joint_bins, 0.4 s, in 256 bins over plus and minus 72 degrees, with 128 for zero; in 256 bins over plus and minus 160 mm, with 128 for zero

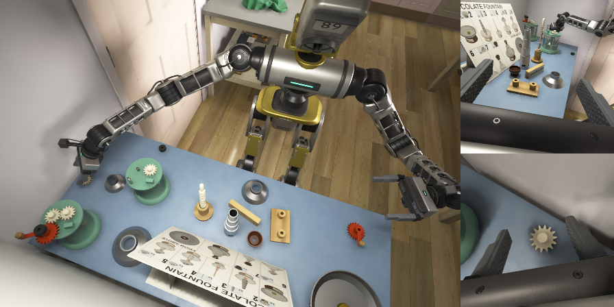R joints 41 55 -15 50 -149 58 31, 523 -700 70, 42 -50 -75, -77 -64 0, 72. L joints 5 43 25 98 -53 90 -66, 393 307 235, 27 -96 -7, -96 -26 -8, 110. Torso joints 383. Base. Camera 791 -78 926, -51 -11 -85, -27 96 4

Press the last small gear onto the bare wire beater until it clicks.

129 126 119 118 130 117 131 83 128 128 128 128 128 128 128 255 128 128 128 128
